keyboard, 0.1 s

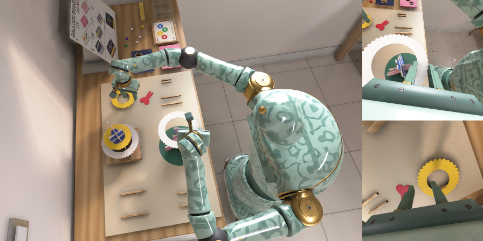R -276 1077 663, 0 100 -1, -97 0 23, 43. L 22 946 425, 7 77 63, 99 0 -11, 27. Base. Camera 1128, -3 90 44, 100 3 0

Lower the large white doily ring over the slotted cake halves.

L> f16 x27
